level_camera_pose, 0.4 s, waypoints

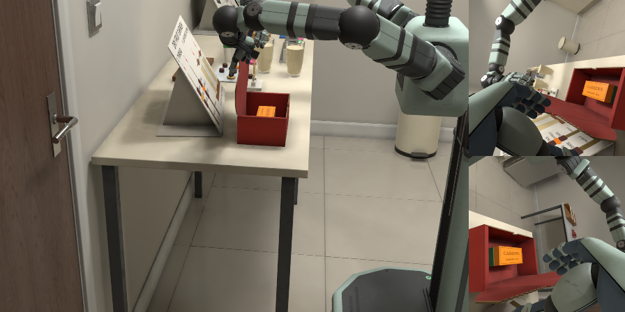R 66 477 1901, -23 93 -30, 51 -15 -85, 64, tips 13 1 105, 18 78 106, 3 77 105, -11 78 102. L 18 456 1584, -16 92 35, -49 23 -84, 63, tips 13 -1 104, 18 -77 106, 3 -77 105, -10 -79 102. Base. Camera 702, 0 41 91, 100 -1 0
R516619725477593470551485415064t500500500i500500500m500500500r500500500 L505614646484592535451523416063t500500500i500500500m500500500r500500500 B500500500

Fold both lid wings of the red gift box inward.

Rr500499500 L506616649486593535430516431064t500501500
